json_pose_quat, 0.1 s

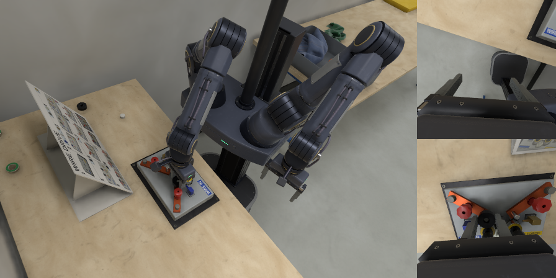R 433 54 927, 0 0 -100, -20 -98 0, 39. L 241 331 994, 0 0 -100, 0 -100 0, 110. Base. Camera 834 376 1791, -55 -33 -77, -65 75 15
{"right": {"position": [0.433, 0.054, 0.927], "rotation": [0.001, 0.995, -0.102, -0.001], "gripper": 0.039}, "left": {"position": [0.241, 0.331, 0.994], "rotation": [0.000, 1.000, 0.000, -0.001], "gripper": 0.110}, "base": [0.000, 0.000, 0.000]}

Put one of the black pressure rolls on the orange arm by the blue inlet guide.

{"right": {"position": [0.432, 0.054, 0.922], "gripper": 0.027}}
